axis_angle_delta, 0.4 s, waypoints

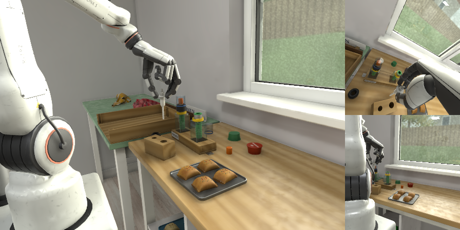R 454 260 1053, 0 3 -100, 94 -35 -1, 23, tips 21 45 176, 34 91 178, 9 88 177, -14 61 79, -31 60 72. Base. Camera 128 -556 1192, 39 88 -25, 90 -42 -7

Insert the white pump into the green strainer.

position: 12.5 -3.9 1.7; rotation: -0.99 -0.13 -0.08 1.3; gripper: 0.9; thumb: 0.2 1.0 -0.2; index: -0.2 -0.8 -0.2; middle: 0.0 -0.4 -0.2; ring: 0.0 0.0 0.0; little: 0.1 0.0 0.0
base: 0.0 0.0 0.0
